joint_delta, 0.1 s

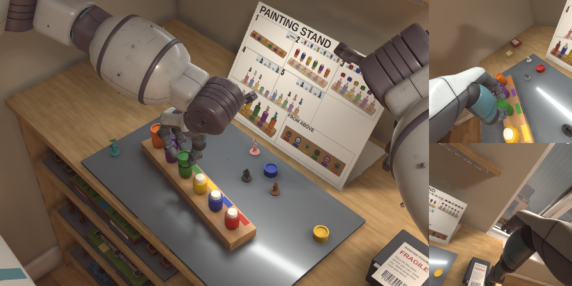R joints 105 55 -91 115 54 -74 72, 705 -207 401, 12 1 -99, 99 -10 12, 119, tips 21 -14 152, 30 130 154, 6 130 155. L joints 86 42 -101 108 64 -110 164, 573 239 108, 0 0 -100, 9 -100 0, 22, tips 22 -37 153, 35 -79 154, 8 -80 155. Torso joints 561. Camera 55 -473 997, 46 55 -70, 76 -64 0

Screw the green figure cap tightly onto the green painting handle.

R501500500500500499500500t500500500i500500500 L498500497500494504497485t503473491i497512496m500514494
